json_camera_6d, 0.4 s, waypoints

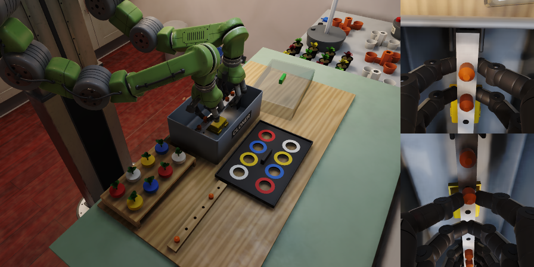R 30 -64 994, 10 51 86, -82 -45 36, 7, tips 18 -9 144, 18 14 146, -18 4 145, -18 -4 145. L 109 -127 1091, 3 71 71, 81 39 -43, 13, tips 18 14 145, 18 -15 146, -18 -15 146, -18 14 145. Base. Camera 774, -3 -71 -71
{"right": {"position": [0.030, -0.064, 0.994], "rotation": [-0.565, 0.739, -0.367, -0.819, -0.445, 0.363], "gripper": 0.007, "thumb": [0.018, -0.009, 0.144], "index": [0.018, 0.014, 0.146], "middle": [-0.018, 0.004, 0.145], "ring": [-0.018, -0.004, 0.145]}, "left": {"position": [0.109, -0.127, 1.091], "rotation": [0.584, -0.588, 0.559, 0.811, 0.395, -0.432], "gripper": 0.013, "thumb": [0.018, 0.014, 0.145], "index": [0.018, -0.015, 0.146], "middle": [-0.018, -0.015, 0.146], "ring": [-0.018, 0.014, 0.145]}, "base": [0.000, 0.000, 0.000]}

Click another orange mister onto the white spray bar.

{"right": {"position": [0.030, -0.058, 1.000], "rotation": [-0.565, 0.739, -0.367, -0.819, -0.446, 0.362], "gripper": 0.000, "thumb": [0.018, 0.024, 0.122], "index": [0.019, -0.035, 0.107], "middle": [-0.018, -0.041, 0.103], "ring": [-0.018, 0.040, 0.103]}, "left": {"position": [0.109, -0.126, 1.093], "rotation": [0.584, -0.587, 0.561, 0.811, 0.394, -0.432], "gripper": 0.000, "thumb": [0.018, -0.022, 0.122], "index": [0.018, 0.035, 0.106], "middle": [-0.018, 0.034, 0.107], "ring": [-0.018, -0.033, 0.108]}, "base": [0.000, 0.000, 0.000]}
